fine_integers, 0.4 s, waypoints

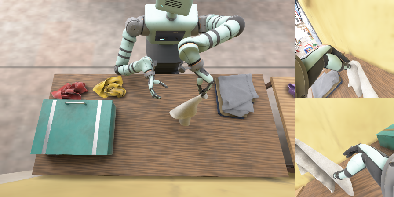R 533 -57 281, 51 84 -18, 86 -51 0, 62, tips 12 2 104, 18 77 105, 4 76 105. L 610 104 469, 53 -2 -85, -34 -92 -20, 0, tips 12 -33 105, 19 -45 106, 4 -33 102. Base. Camera 872 -132 1135, -33 -1 -94, -1 100 -1
53256,-5702,28143,-17650,-9998,-14651,6198,1241,190,10440,1764,7663,10526,364,7632,10520,60955,10352,46902,-28666,5999,-8333,0,1204,-3297,10498,1852,-4508,10631,405,-3258,10219,0,0,0

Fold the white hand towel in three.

53201,-5064,28772,-17914,-9567,-14937,6185,1240,175,10363,1729,7655,10487,389,7574,10564,61706,10432,47007,-29423,2933,-8955,0,1777,-6853,8454,1517,-1966,9276,496,-2655,9781,6,10,-1
